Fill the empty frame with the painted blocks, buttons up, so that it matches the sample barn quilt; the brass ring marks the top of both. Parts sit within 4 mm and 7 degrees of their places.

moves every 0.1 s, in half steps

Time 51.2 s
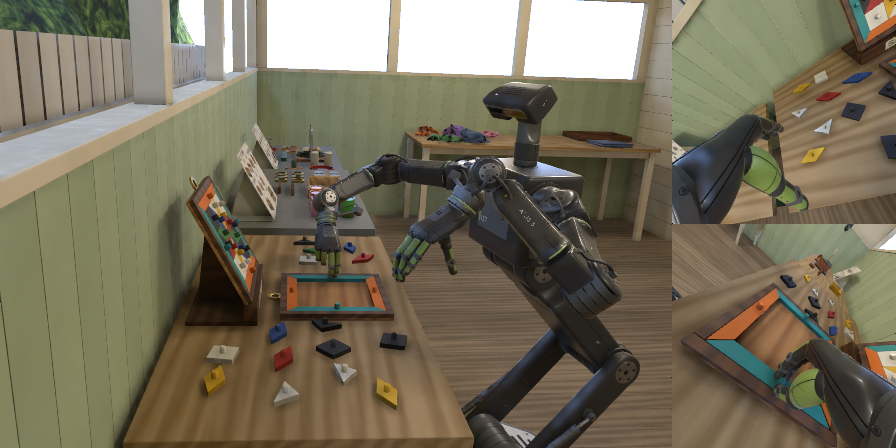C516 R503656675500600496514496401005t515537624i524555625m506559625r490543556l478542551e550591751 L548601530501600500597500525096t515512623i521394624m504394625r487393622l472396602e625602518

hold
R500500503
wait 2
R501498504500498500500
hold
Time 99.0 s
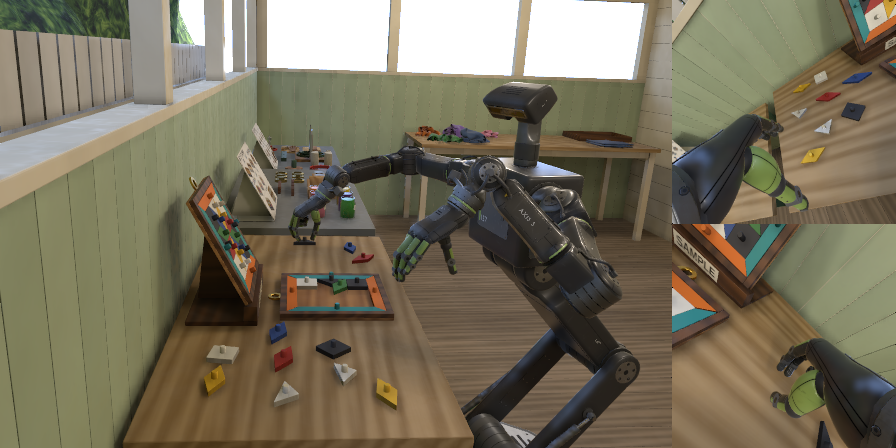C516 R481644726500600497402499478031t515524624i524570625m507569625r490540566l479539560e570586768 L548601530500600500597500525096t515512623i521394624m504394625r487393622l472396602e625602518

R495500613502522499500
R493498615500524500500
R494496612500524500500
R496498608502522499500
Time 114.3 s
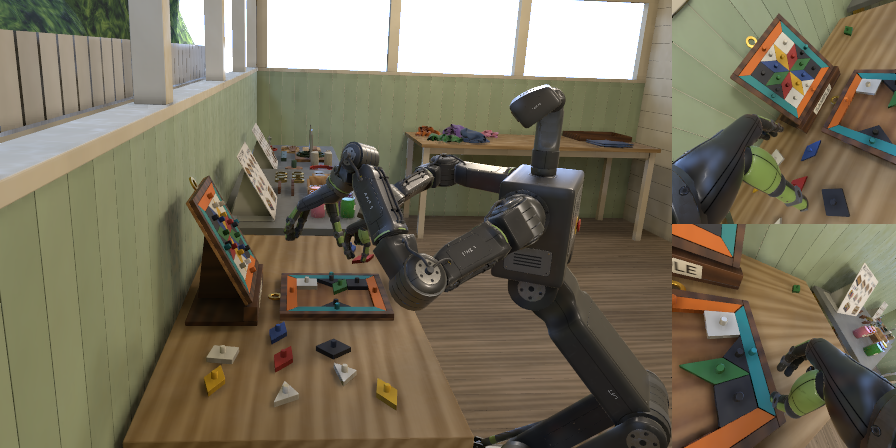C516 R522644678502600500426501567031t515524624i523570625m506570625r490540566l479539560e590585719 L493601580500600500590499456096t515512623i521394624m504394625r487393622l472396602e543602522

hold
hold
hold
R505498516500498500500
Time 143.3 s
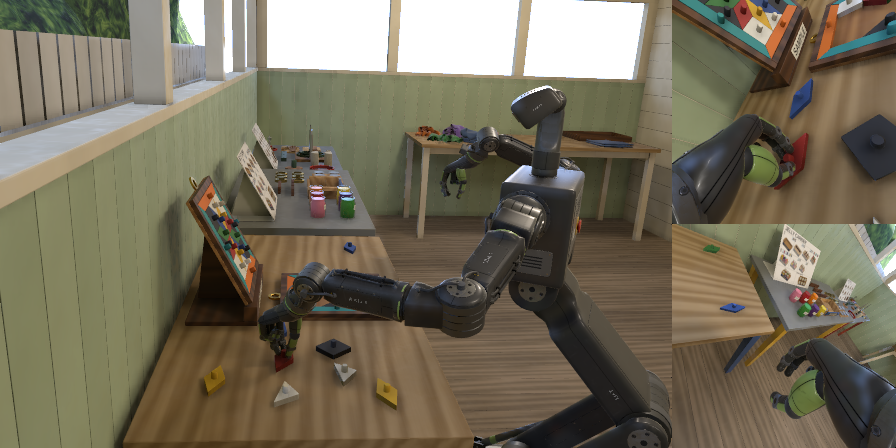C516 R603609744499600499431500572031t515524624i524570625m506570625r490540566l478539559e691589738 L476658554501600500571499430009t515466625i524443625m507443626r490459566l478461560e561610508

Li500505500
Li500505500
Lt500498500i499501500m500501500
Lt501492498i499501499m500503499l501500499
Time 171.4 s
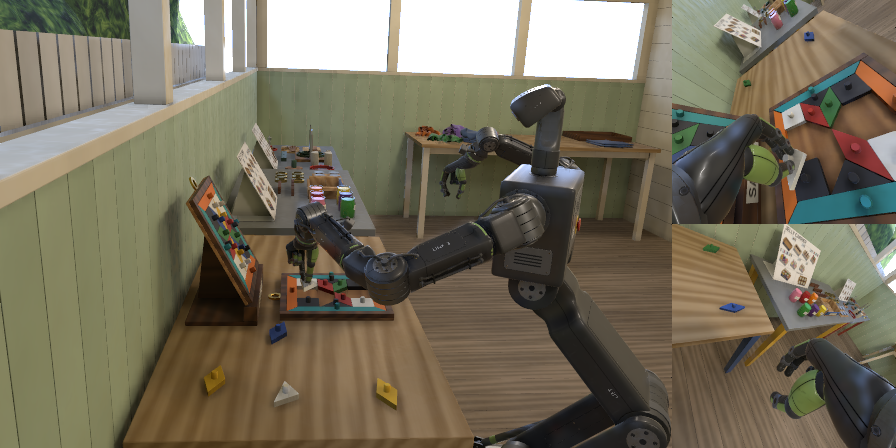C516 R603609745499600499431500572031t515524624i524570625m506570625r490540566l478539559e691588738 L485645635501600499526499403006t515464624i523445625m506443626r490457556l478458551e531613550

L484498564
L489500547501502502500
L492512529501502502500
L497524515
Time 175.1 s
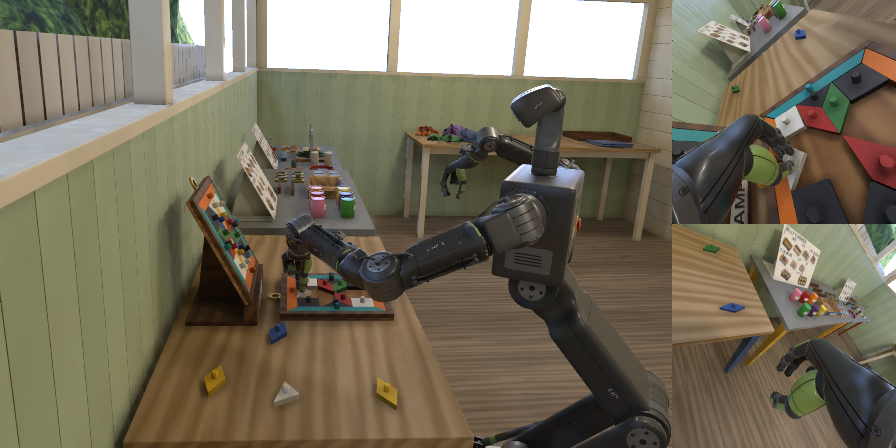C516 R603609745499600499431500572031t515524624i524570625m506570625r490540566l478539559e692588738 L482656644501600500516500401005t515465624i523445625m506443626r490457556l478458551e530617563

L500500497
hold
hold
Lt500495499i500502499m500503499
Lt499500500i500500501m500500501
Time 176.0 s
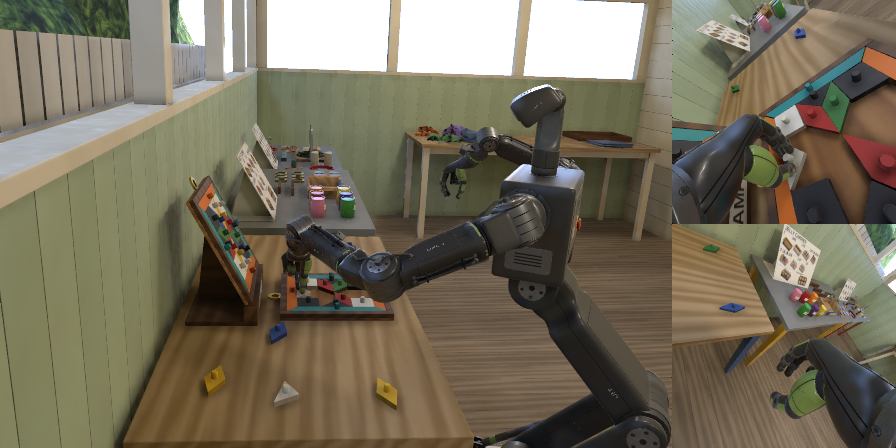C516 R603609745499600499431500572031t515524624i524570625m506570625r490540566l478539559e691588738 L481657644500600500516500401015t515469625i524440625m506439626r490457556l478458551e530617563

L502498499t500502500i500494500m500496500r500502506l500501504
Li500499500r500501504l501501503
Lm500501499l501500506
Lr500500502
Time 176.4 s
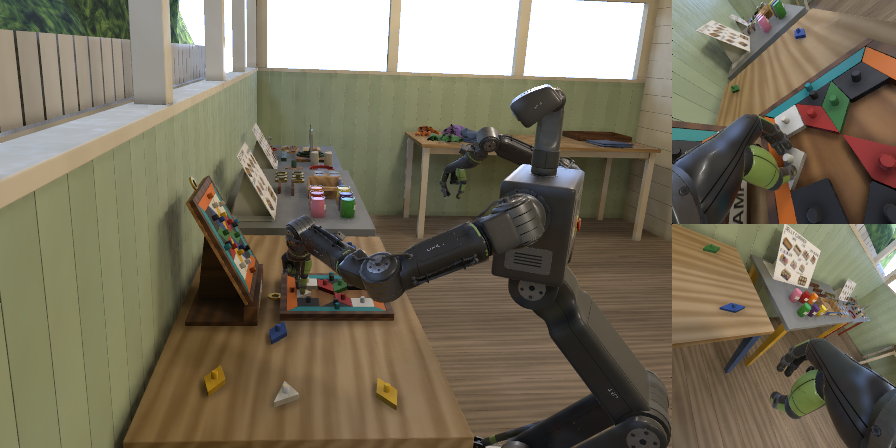C516 R603609745499600499431500572031t515524624i524570625m506570625r490540566l478539559e692588738 L481657644500600500516500401022t515472625i524435625m506435626r490460561l479461556e530617563

Lr500500502
Lr500500502
Lr500500502
L502486499t500505500i500495500m501495501r500500502
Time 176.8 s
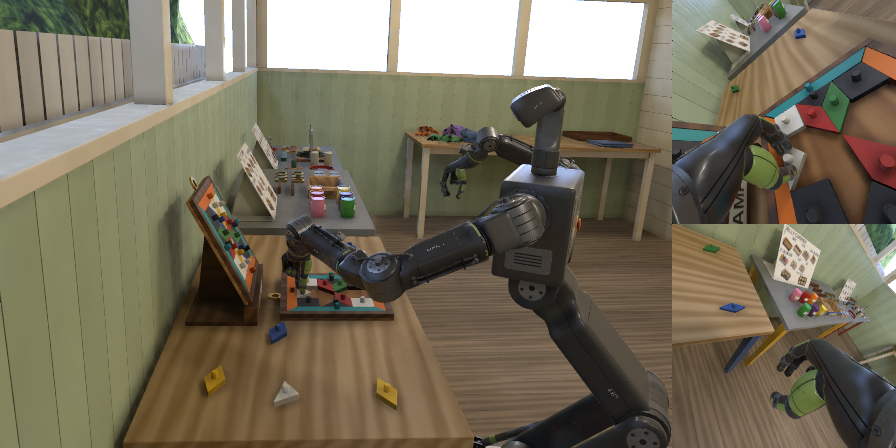C516 R603609745499600499431500572031t515524624i524570625m506570625r490540566l478539559e692588738 L482657644500600500516500401022t515472625i524435625m506435625r490460564l479461559e530617563

L502466499r500500502
L501452489502496499500m500496500
L500454474502486499500e495478468
L500460454500472500500e501480446
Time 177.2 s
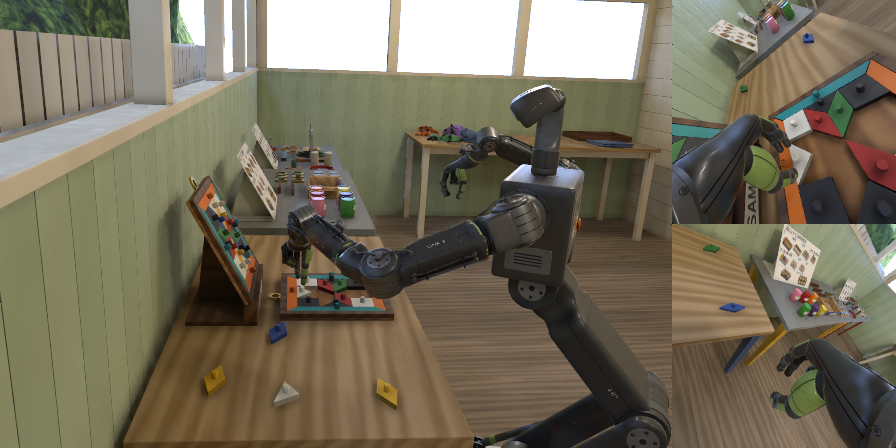C516 R603609745499600499431500572031t515524624i524570625m506570625r490540566l478539559e692588738 L481647641501600501524500403031t514476625i524430625m506430625r490460566l479460559e529614560

L500470432500458500500e512490427
L502482415500448500500
L500492403500442500500
L499498399500438497500
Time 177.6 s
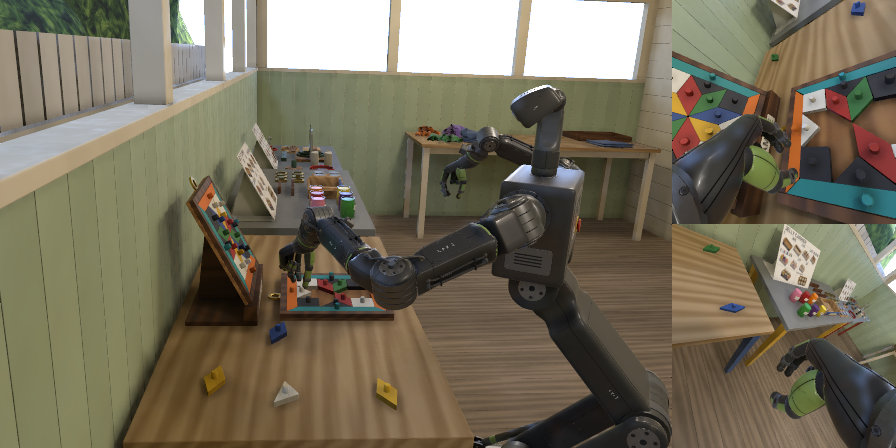C516 R603609745499600499431500572031t515524624i524570625m506570625r490540566l478539559e691588738 L481644622500600501560501420031t514476625i524430625m506430625r490460566l479460559e534612542

L499500399500436497500
L500500400499434498500
L500498400499434498500
L499498399500436500500
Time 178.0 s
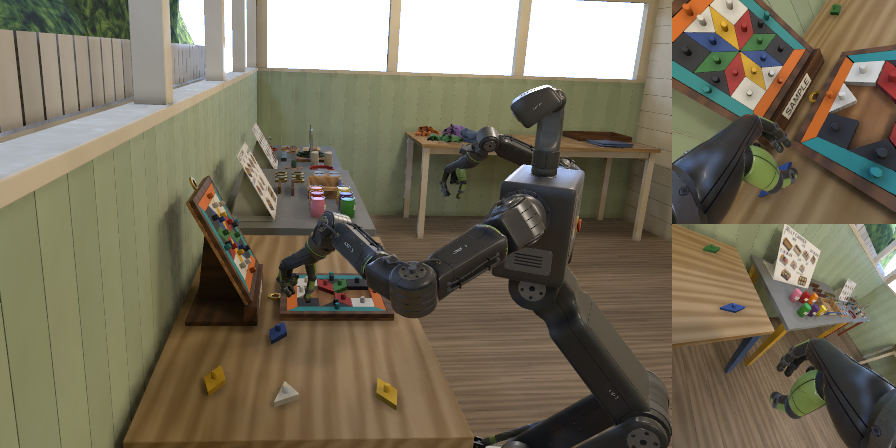C516 R603609745499600499431500572031t515524624i524570625m506570625r490540566l478539559e691588738 L481644600500600501591500459031t514476625i524430625m506430625r490460566l479460559e542609526

L498500397500436500500
L500500400499436498500
L500498400499434498500
L498498400500436497500
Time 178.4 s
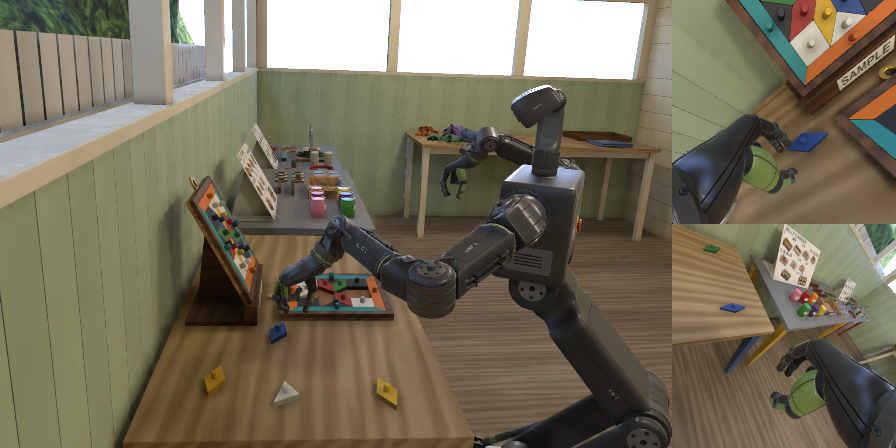C516 R603609744499600499431500572031t515524624i524570625m506570625r490540566l478539559e691588738 L481644578499600501600500506031t514476625i524430625m506430625r490460566l479460559e548604516

L499500399500436497500
L499500399499434498500
L499500399499436498500
L499500399499436498500
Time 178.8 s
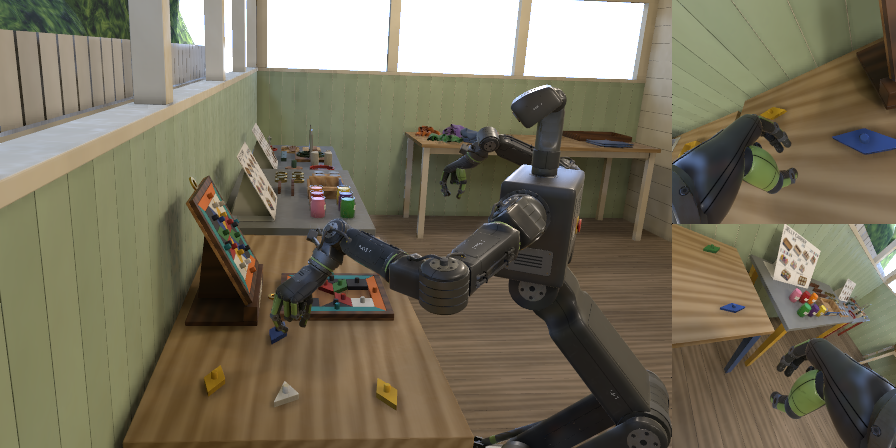C516 R603609744499600499431500572031t515524624i524570625m506570625r490540566l478539559e691588738 L481644555500600501585500553031t514476625i524430625m506430625r490460566l479460559e553600511

L499500399499436498500
L498500400499436498500e505486493
L499500399499436498500
L500498406499440498500
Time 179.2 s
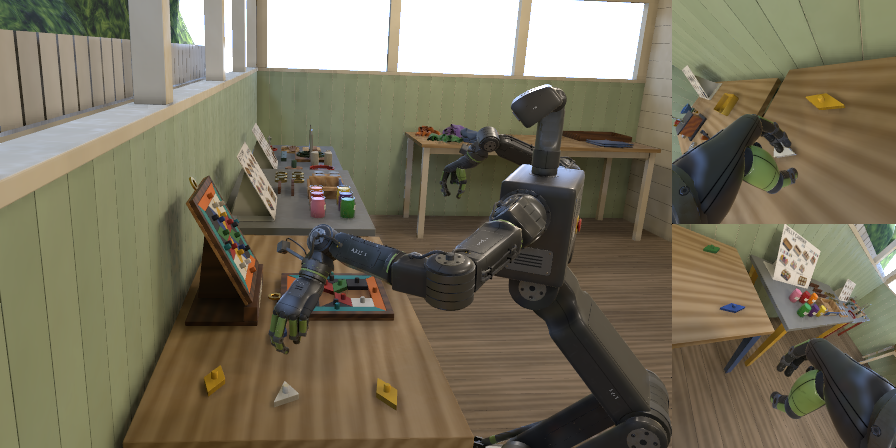C516 R603609744499600499431500572031t515524624i524570625m506570625r490540566l478539559e691588738 L480644536500600501555499583031t514476625i524430625m506430625r490460566l479460559e555597509

L501500418499446498500
L501508433500456500500
L499526450498468501500
L500534464497476500500
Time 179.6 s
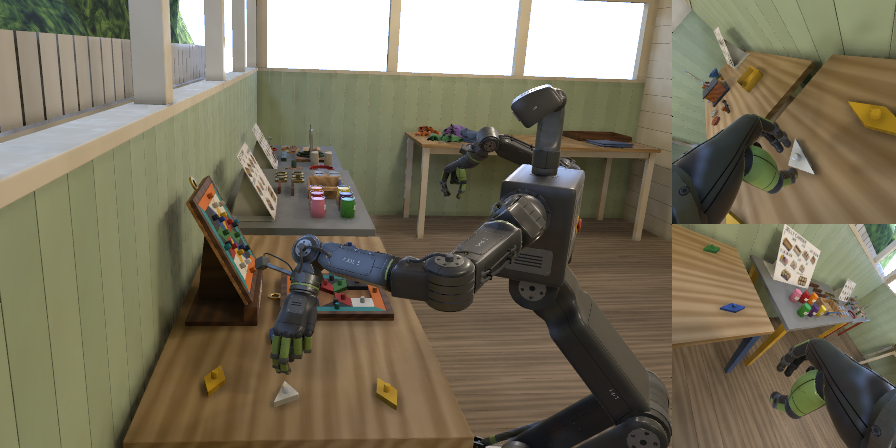C516 R603609744499600499431500572031t515524624i524570625m506570625r490540566l478539559e691588738 L480648519500600501522499598031t514476625i524430625m506430625r490460566l479460559e555598509

L500530477499486498500
L501522489500494500500
L500514497
L500506500
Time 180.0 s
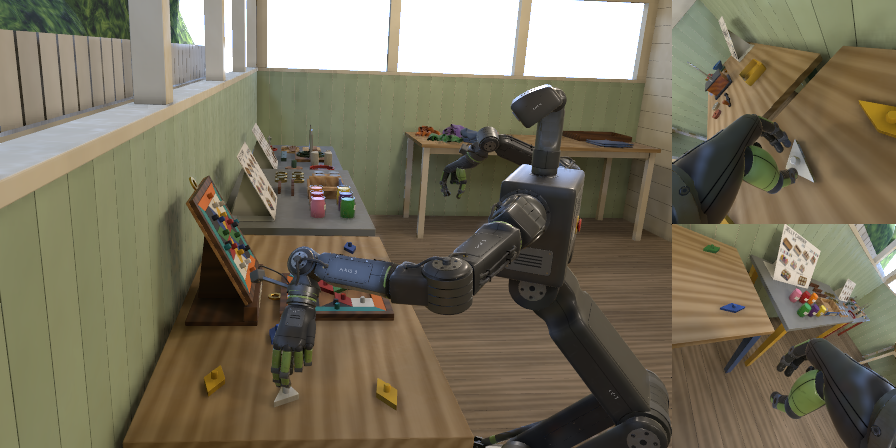C516 R603609744499600499431500572031t515524624i524570625m506570625r490540566l478539559e691588738 L480653517500600501517499599031t514476625i524430625m506430625r490460566l479460559e554600510

hold
hold
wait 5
L500498503
hold
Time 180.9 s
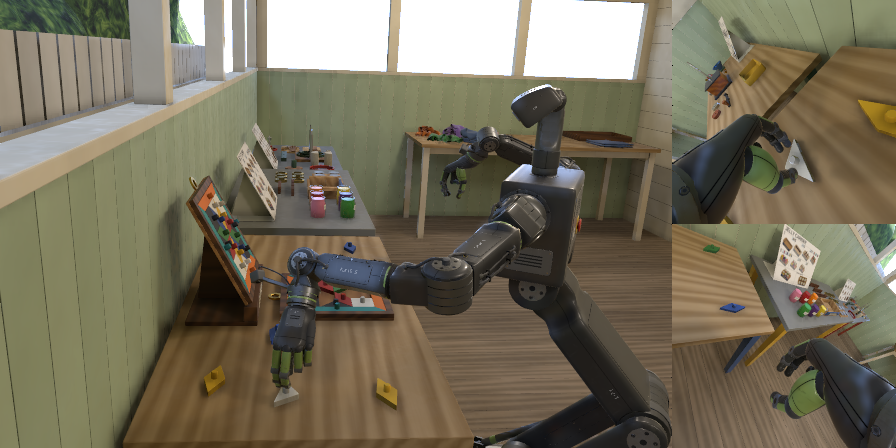C516 R603609744499600499431500572031t515524624i524570625m506570625r490540566l478539559e691588738 L480653517500600501517499598031t514476625i524430625m506430625r490460566l479460559e554600510

hold
L501498502500498500500
hold
L500500500t501493500i500505500m500504500
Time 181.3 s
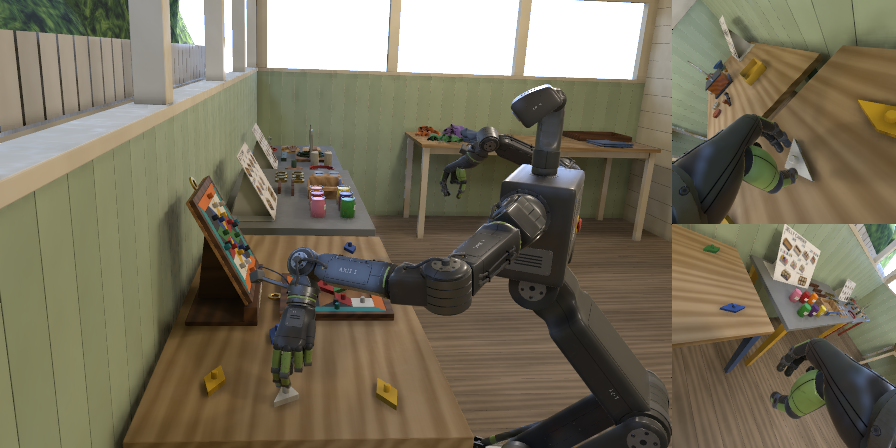C516 R603609744499600499431500572031t515524624i524570625m506570625r490540566l478539559e691588738 L480653518500600501516499599031t515476625i524430625m506430625r490460566l479460559e554600510

L502506499
L502512499498500501500t500493500i500505500m500504500
L502518499t500494500i500505500m500504500
L502520499t500495500i500505500m500504500
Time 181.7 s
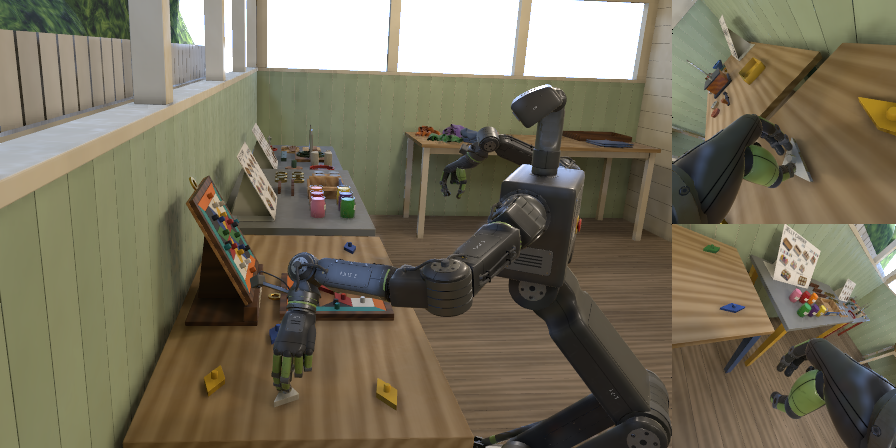C516 R603609744499600499431500572031t515524624i524570625m506570625r490540566l478539559e691588738 L480656517499600500517500599016t515467625i524437625m506436625r490460566l479460559e554601510

L502514499t500495500i500505500m500504500
L501506502t500494500i500505500m500505500
L500502503t500494499i500505500m500505500
Lt500500499i500500499m500505500
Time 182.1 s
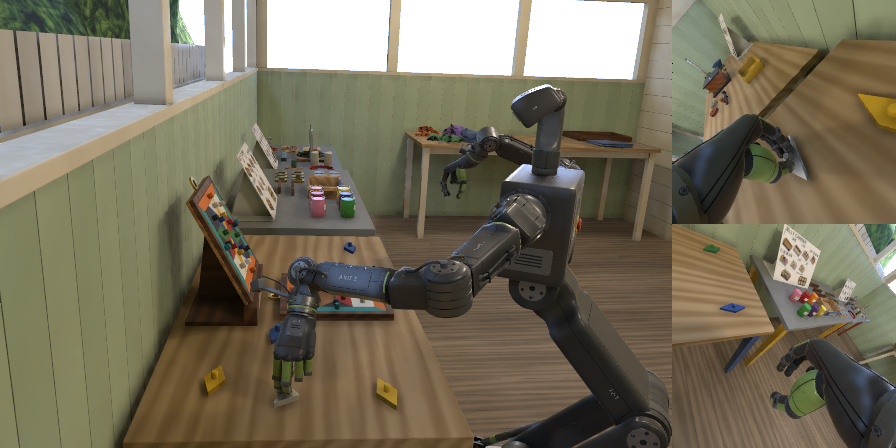C516 R603609744499600499431500572031t515524624i524570625m506570625r490540566l478539559e691588738 L480658517499600500516500599007t515463625i524441626m506441626r490460566l479460559e554601510

Lt500496499i499503499m500501500
Lt501491498i499504499m500502499r500500499l500500499
Lt501488497i499505499m500502498r500500497l500500497
hold
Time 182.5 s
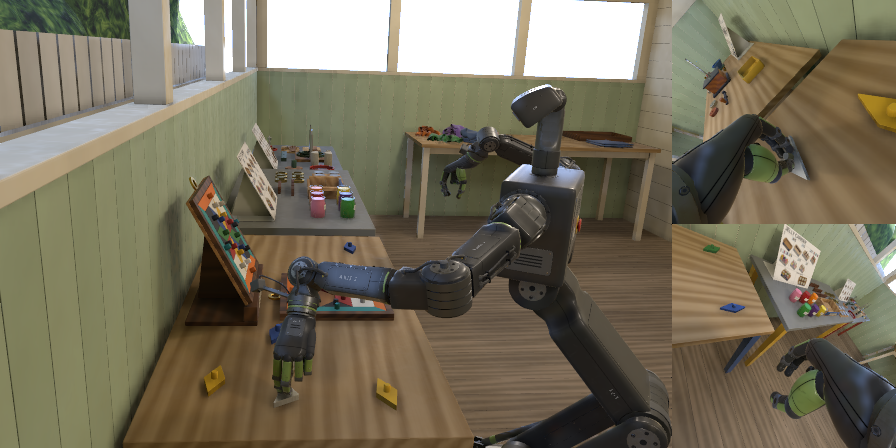C516 R603609744499600499431500572031t515524624i524570625m506570625r490540566l478539559e691588738 L480658517499600500516500599006t515462625i524441626m506441625r490460564l479460557e554602510

Lt501491497r500500497
Lr500500497l501499498
Li499506498m500504498l501499498
Lr500500497l500499498
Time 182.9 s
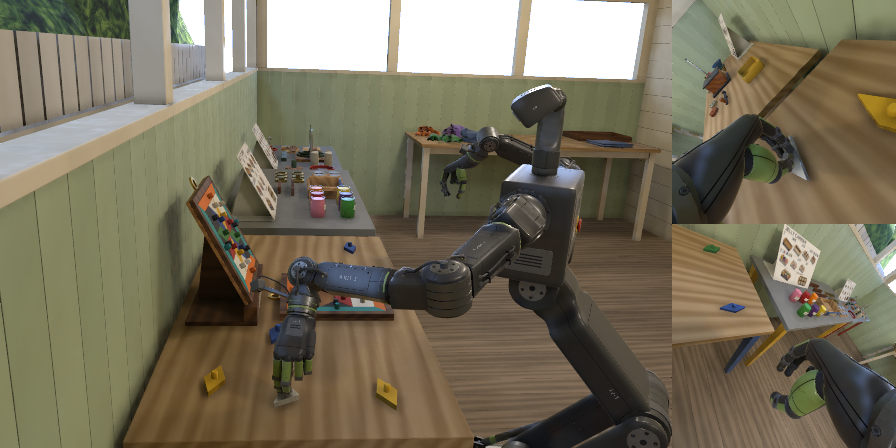C516 R603609744499600499431500572031t515524624i524570625m506570625r490540566l478539559e691588738 L480658517499600500516500599006t515462625i524442626m506441625r490460561l479460555e554602510

L502494499
L502474499t501491497r500499497l500500498
L501454502500502500500
L505446516500510500500l500499498
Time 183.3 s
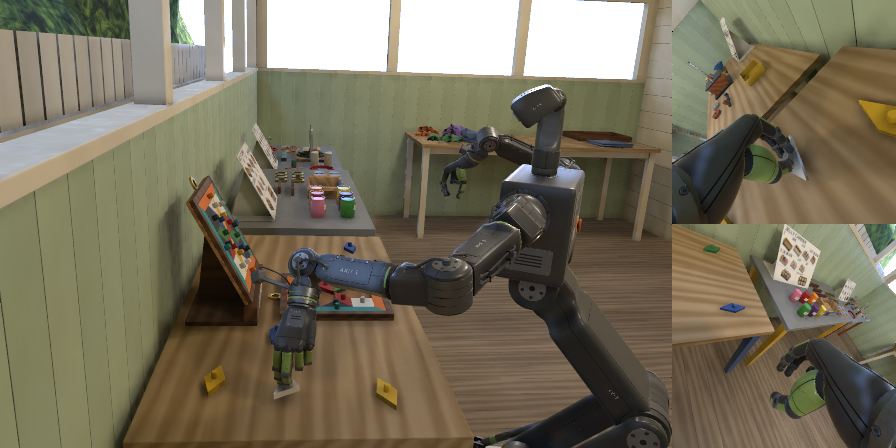C516 R603609744499600499431500572031t515524624i524570625m506570625r490540566l478539559e691588738 L481652518499600500518500598006t515462625i524442626m506441625r490459558l479459553e555600510

L512450531499520498500
L518460552499532498500i499505498r499499499
L524472570500544500500
L530486583500554500500
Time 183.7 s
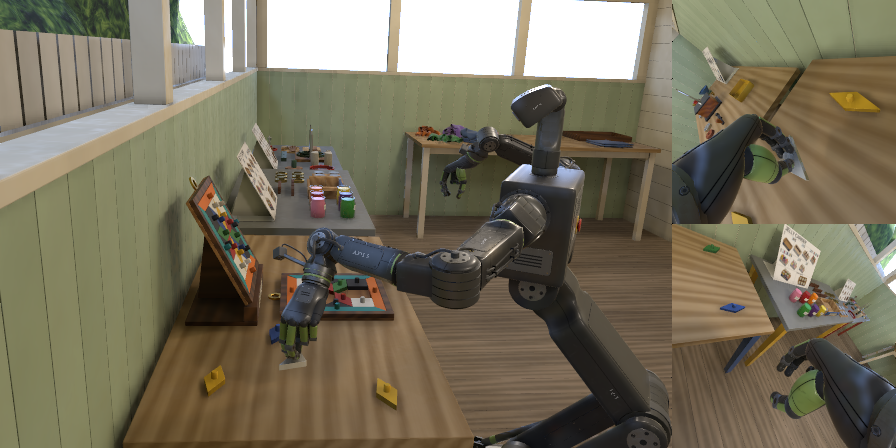C516 R603609744499600499431500572031t515524624i524570625m506570625r490540566l478539559e691588738 L485644530499600499544501590006t515462625i524442625m506441625r490458557l478458552e557596507

L533494591502558499500
L534500595502560499500t502490497r500499499l500500499
L534500595502560499500i499506498
L534500595502562499500
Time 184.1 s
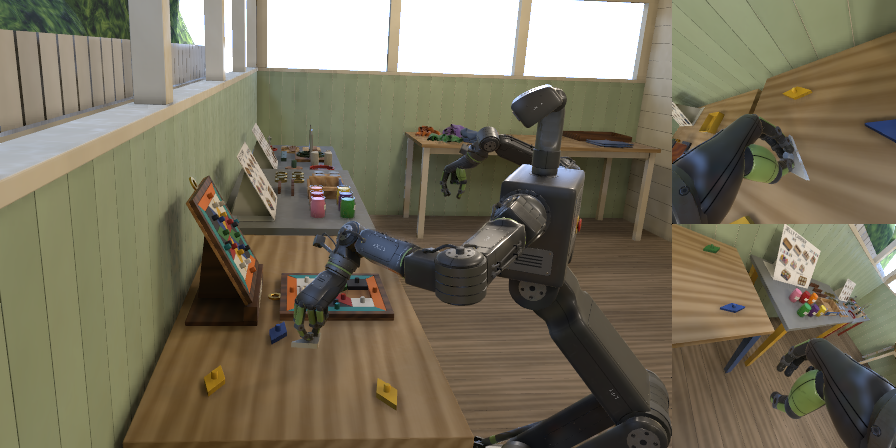C516 R603609744499600499431500572031t515524624i524570625m506570625r490540566l478539559e691588738 L492644551500600500579500561006t515462625i524442625m506441625r490457556l478458551e559593505

L534498595502562499500
L533498596502560499500
L531498595503560500500
L531498595501562502500e487512510
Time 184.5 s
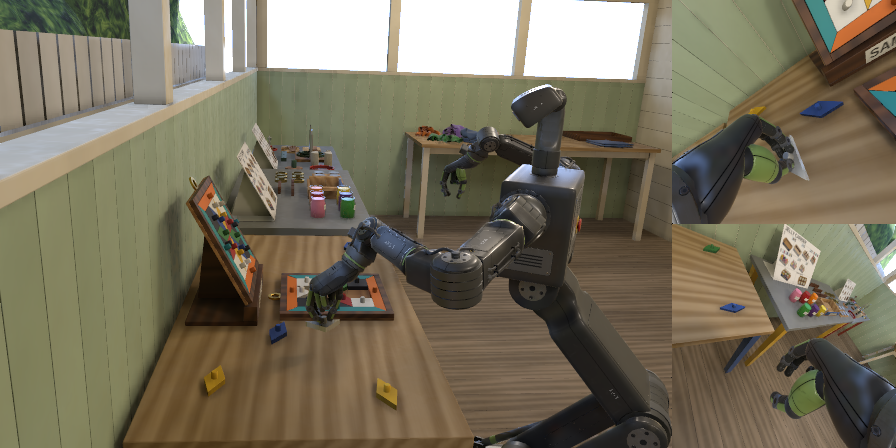C516 R603609744499600499431500572031t515524624i524570625m506570625r490540566l478539559e691588738 L500644572500600500598500519006t515462625i525442625m506441625r490457556l478458551e558596507

L534498595500562500500e481518518
L533498594502560499500e477522523
L533500594502560499500
L533500594502562499500
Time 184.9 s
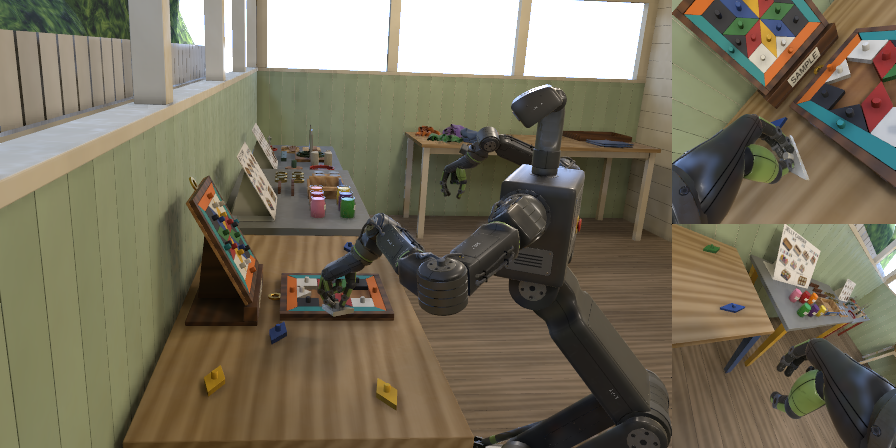C516 R603609744499600499431500572031t515524624i524570625m506570625r490540566l478539559e691588738 L506644590501600499598499478006t515462625i525442625m506441625r490457556l478458551e553601512

L533498594502562499500
L533498594503560500500
L533498591503560500500
L533498594502560499500
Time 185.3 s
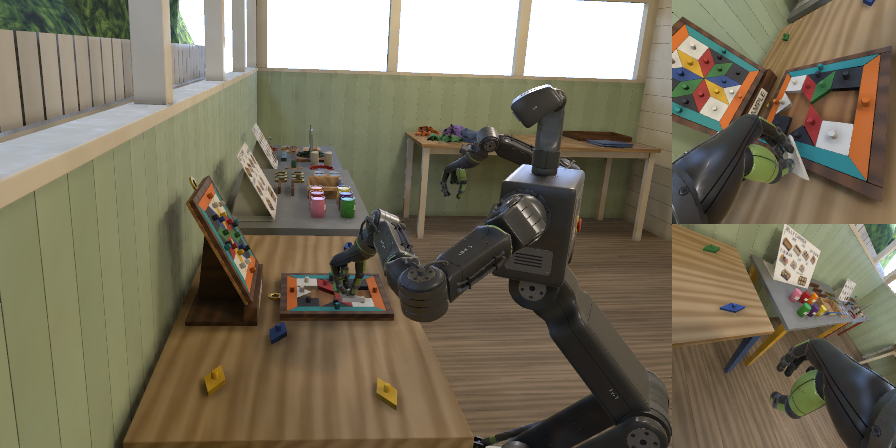C516 R603609745499600499431500572031t515524624i524570625m506570625r490540566l478539559e691588738 L514644614501600499573499432006t515462625i525442625m506441625r490457556l478458551e546609521

L533500594500560500500
L532500592501560502500
L533498591503560500500
L530498581502554499500
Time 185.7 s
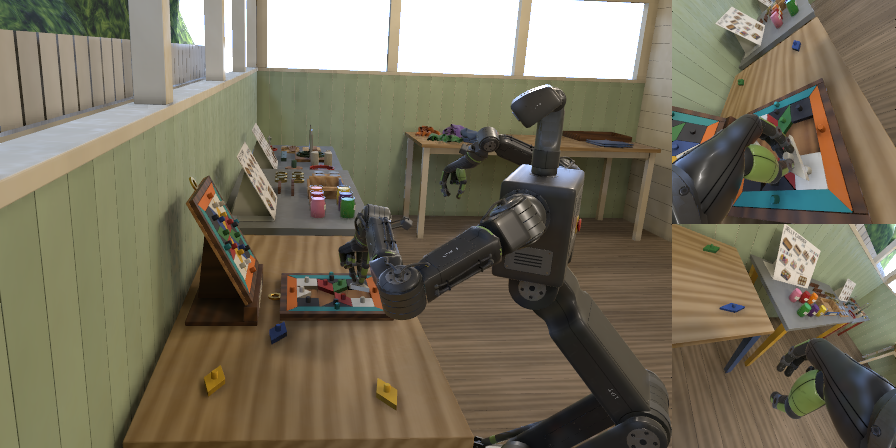C516 R603609745499600499431500572031t515524624i524570625m506570625r490540566l478539559e691588738 L522644634501600499536499407006t515462625i525442625m506441625r490457556l478458551e538615537

L525498567500546500500
L518498552501536502500
L515500539503526500500
L511512524502516499500
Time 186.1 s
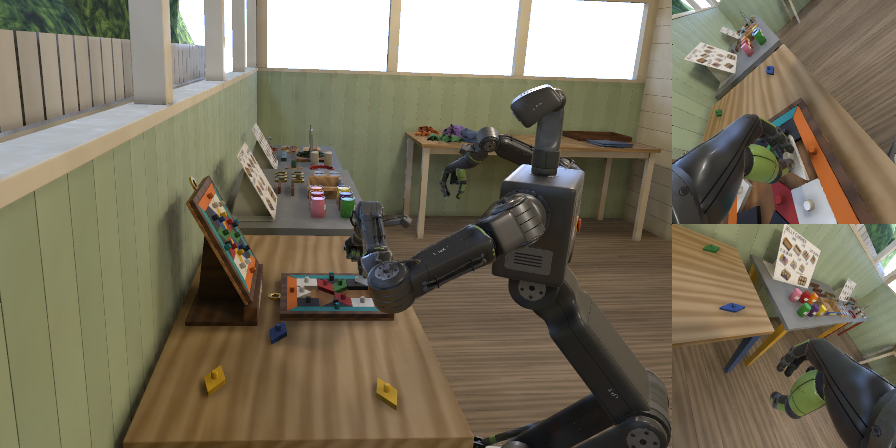C516 R603609745499600499431500572031t515524624i524570625m506570625r490540566l478539559e691588738 L525645645501600499512499401006t515462625i525442625m506441625r490457556l478458551e534617549

L507522512500510500500
L502526503
L500524500
L500518497
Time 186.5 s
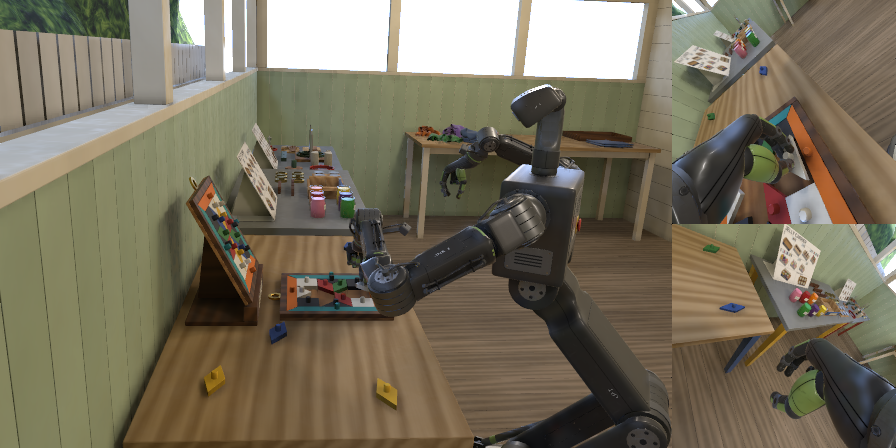C516 R603609745499600499431500572031t515524624i524570625m506570625r490540566l478539559e691588738 L526651647501600499509499400006t515462625i525442625m506441625r490457556l478458551e534619551

L500510497
L500504497
hold
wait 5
L499498496
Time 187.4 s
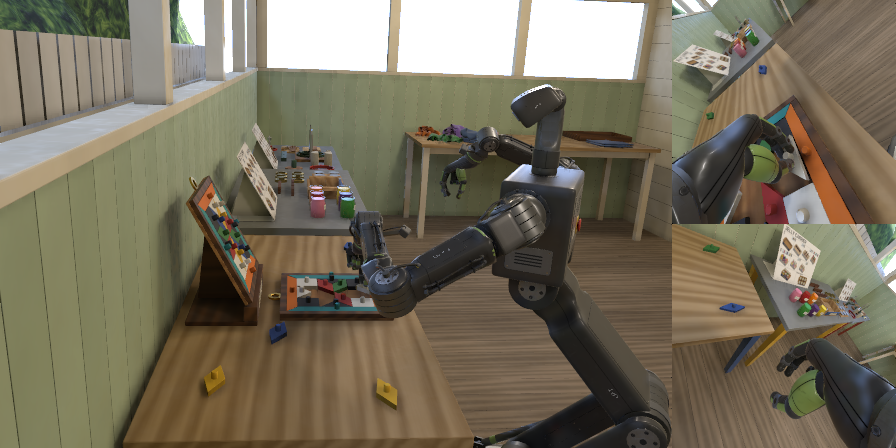C516 R603609745499600499431500572031t515524624i524570625m506570625r490540566l478539559e691588738 L526652647501600499509499400006t515462625i525442625m506441625r490457556l478458551e535620550

hold
hold
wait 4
L502500499503500500500
L502504499503498500500
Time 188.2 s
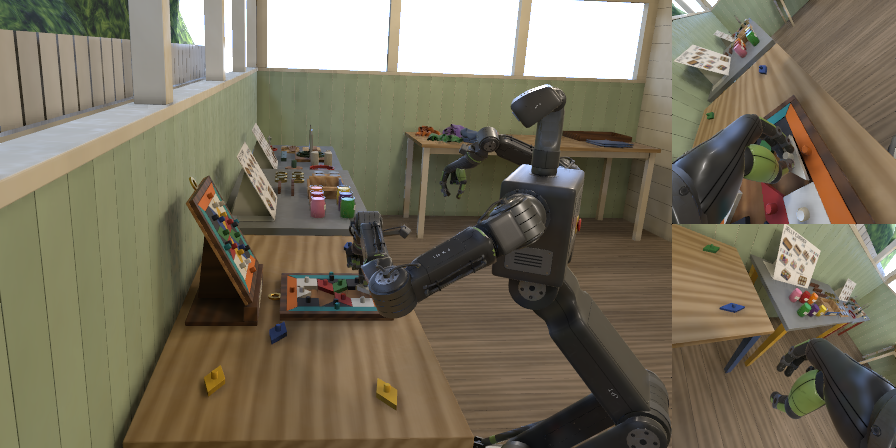C516 R603609745499600499431500572031t515524624i524570625m506570625r490540566l478539559e691588738 L526652646501600499509499400006t515462625i525442625m506441625r490457556l478458551e535620550

L500506497
L500508497
L500510497
L502510499
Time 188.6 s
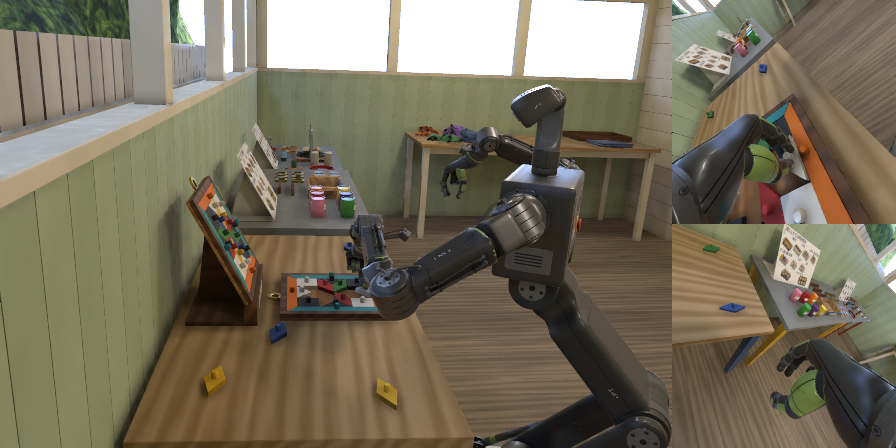C516 R603609745499600499431500572031t515524624i524570625m506570625r490540566l478539559e691588738 L526654646501600500510500400006t515462625i525442625m506441625r490457556l478458551e535621549

L504508499
L507506499
L504506499
L503508498
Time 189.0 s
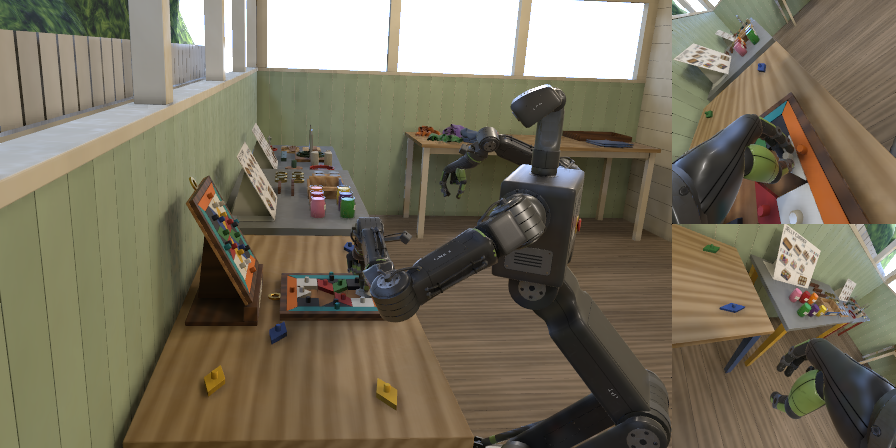C516 R603609745499600499431500572031t515524624i524570625m506570625r490540566l478539559e691588738 L526656647500600500510500400006t515462624i524442625m506441625r490457556l478458551e536622549

L502506499
hold
hold
Lt502492498i498505499
Lt501497499i499502499m500501499
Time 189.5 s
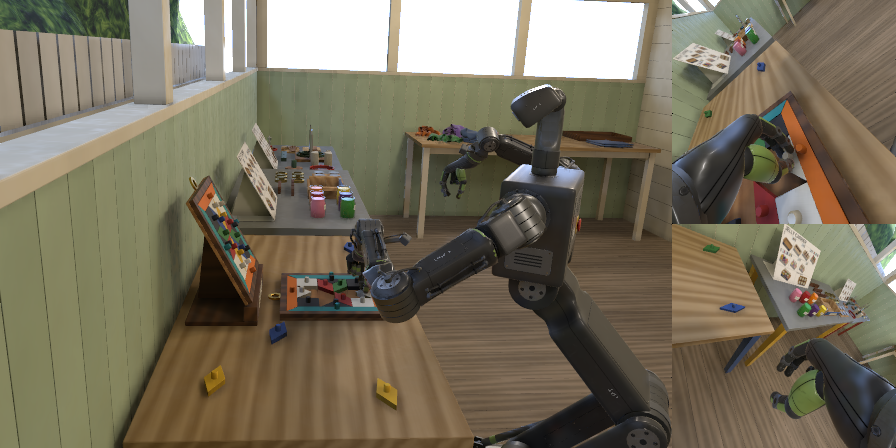C516 R603609745499600499431500572031t515524624i524570625m506570625r490540566l478539559e691588738 L526657647500600500510500400005t515462624i524442625m506441625r490457556l478458551e536622549

Lt500501500i500499500m500499500
Lt500503500i501497500m500497500
Lt500505500i501495500m500495500
Lt500509499i500494500m500492500r500500503l501502504
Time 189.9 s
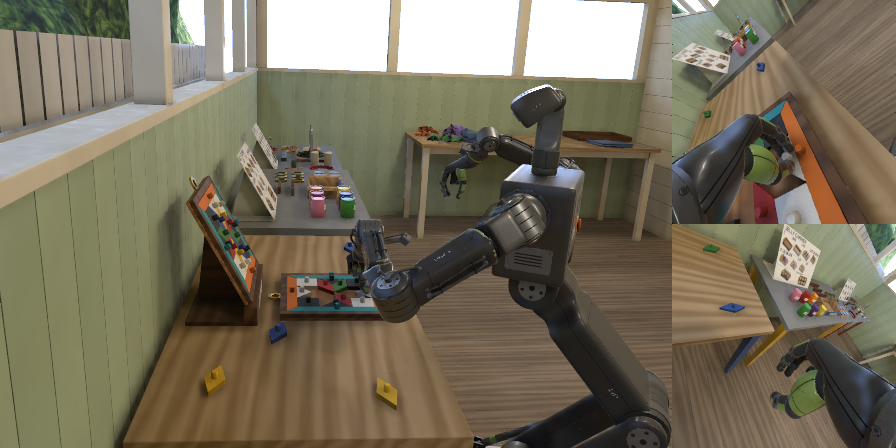C516 R603609745499600499431500572031t515524624i524570625m506570625r490540566l478539559e691588738 L526657647501600500510500400012t515465625i525439625m506438625r490457556l478458551e536623549

Lt500506500m500494501r500501504l500501503
Li499498500m500500501r500502507l501502506
Lr500501504l500500503
Lr500499503l500500503
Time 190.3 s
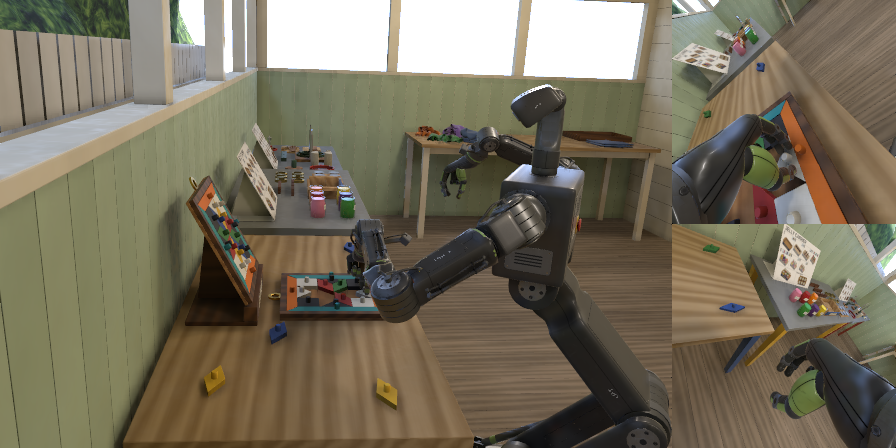C516 R603609745499600499431500572031t515524624i524570625m506570625r490540566l478539559e691588738 L527657647501600500510500400022t515471625i524435625m506434626r490459562l478460556e536623549

Lr500500502l500500502
Lr500500502
hold
L500496497t500505500i500495500m500495500r500500501l501500501
L500478497r500501501
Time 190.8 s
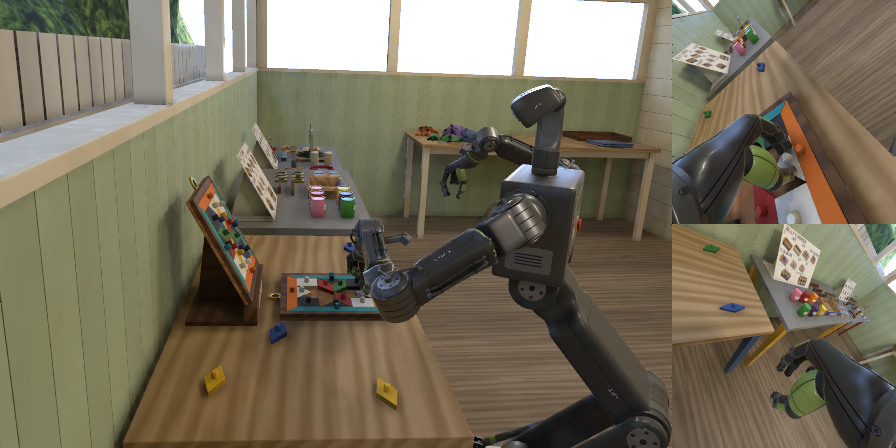C516 R603609745499600499431500572031t515524624i524570625m506570625r490540566l478539559e691588738 L527656647501600500510500400026t515474625i524433625m506433626r490459565l479460559e536622549

L499458496500498500500
L489452483500492500500r500501501e490472487
L478458466500484500500
L461466441500472500500
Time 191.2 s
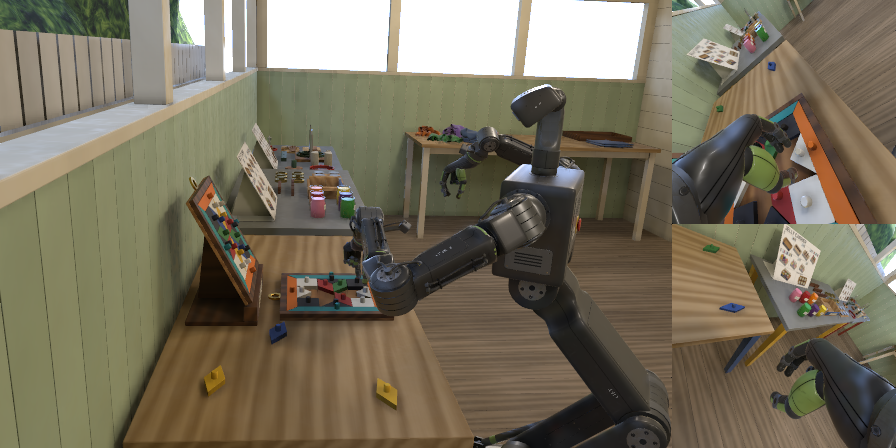C516 R603609745499600499431500572031t515524624i524570625m506570625r490540566l478539559e691588738 L523647642500600500519500402031t515476625i524430625m506430626r490460566l479460559e535617546

L448476421500460500500
L437488407500454500500
L432496401500450500500
L427498397500446500500
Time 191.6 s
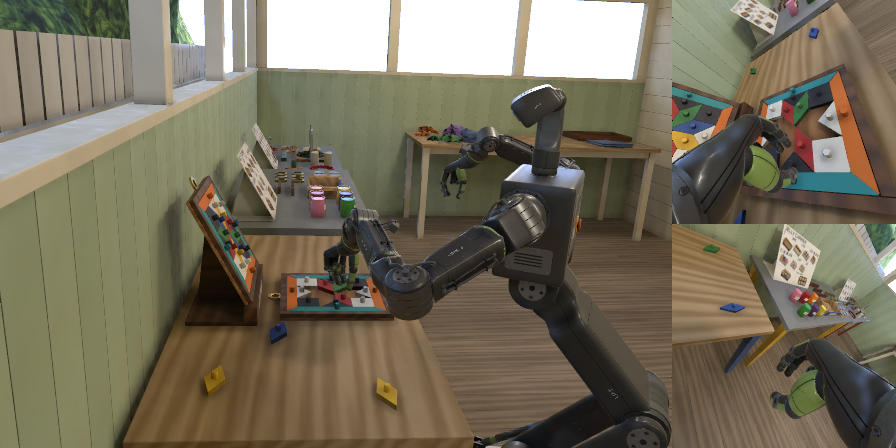C516 R603609745499600499431500572031t515524624i524570625m506570625r490540566l478539559e691588738 L509645621500600500553500415031t515476625i524430625m506430626r490460566l479460559e540612531

L426498396500446500500
L427500397500448500500
L427500397500448500500
L427500397497446500500
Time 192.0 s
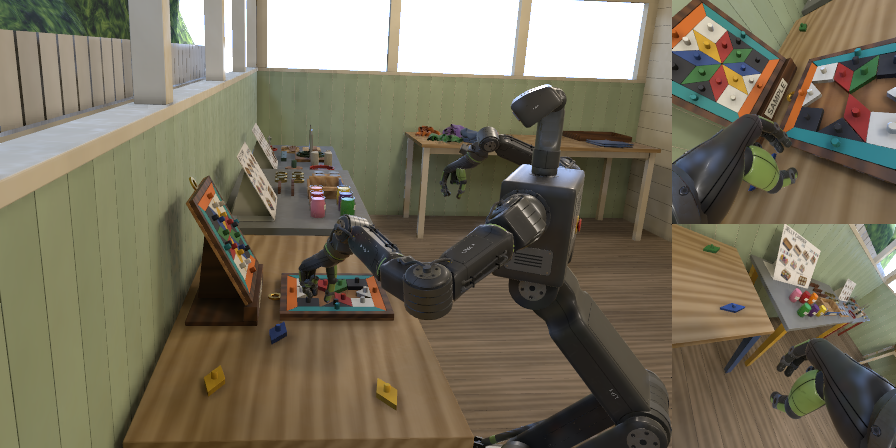C516 R603609745499600499431500572031t515524624i524570625m506570625r490540566l478539559e692588738 L492645599500600501582500443031t515476625i524430625m506430626r490460566l479460559e547606518

L426498396497446500500
L427498397500446500500
L427500397500446500500
L427500397498446501500e502486493
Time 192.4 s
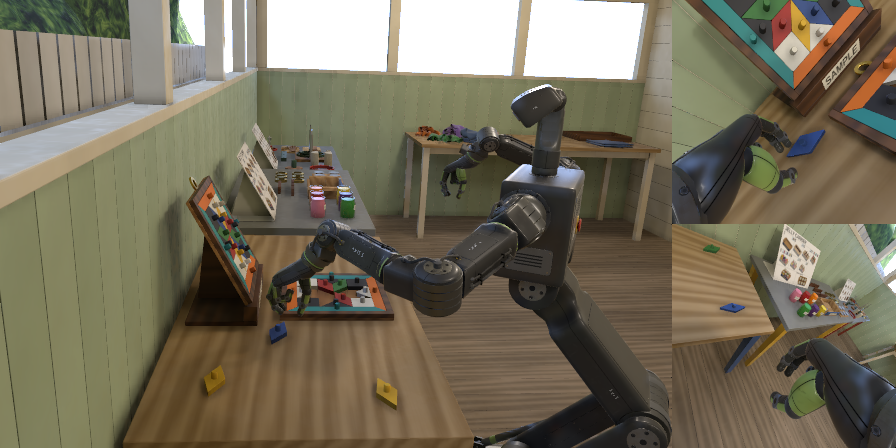C516 R603609744499600499431500572031t515524624i524570625m506570625r490540566l478539559e692588738 L476645576501600501598499480031t515476625i524430625m506430626r490460566l479460559e551602514

L427500397498448501500
L426498396498446501500
L427498397500446500500
L426498400498448501500
